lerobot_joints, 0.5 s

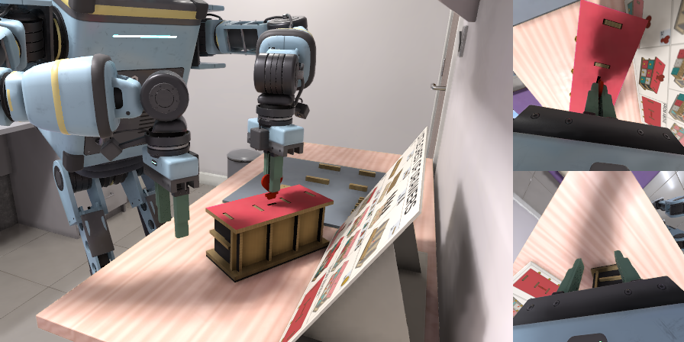R joints 97 38 -80 94 -103 90 155, 530 -202 123, 3 0 -100, -98 18 -3, 57. L joints 115 4 -104 64 98 -79 -41, 566 3 147, 0 0 -100, 98 -18 0, 3. Torso joints 445. Base. Camera 1037 -540 426, -65 68 -33, 72 69 3
{"right_j1.pos": 96.8, "right_j2.pos": 38.2, "right_j3.pos": -80.5, "right_j4.pos": 94.1, "right_j5.pos": -103.3, "right_j6.pos": 90.0, "right_j7.pos": 155.1, "right_grip.pos": 52, "left_j1.pos": 114.6, "left_j2.pos": 4.2, "left_j3.pos": -103.6, "left_j4.pos": 64.5, "left_j5.pos": 97.8, "left_j6.pos": -79.2, "left_j7.pos": -40.9, "left_grip.pos": 3, "t1.pos": 445.5, "forward.pos": 0.0, "left.pos": 0.0, "turn_left.pos": 0.0}

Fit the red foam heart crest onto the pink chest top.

{"right_j1.pos": 96.8, "right_j2.pos": 38.2, "right_j3.pos": -80.5, "right_j4.pos": 94.1, "right_j5.pos": -103.3, "right_j6.pos": 90.0, "right_j7.pos": 155.1, "right_grip.pos": 52, "left_j1.pos": 113.3, "left_j2.pos": 4.2, "left_j3.pos": -103.9, "left_j4.pos": 64.2, "left_j5.pos": 96.9, "left_j6.pos": -78.2, "left_j7.pos": -40.9, "left_grip.pos": 0, "t1.pos": 445.5, "forward.pos": 0.0, "left.pos": 0.0, "turn_left.pos": 0.0}
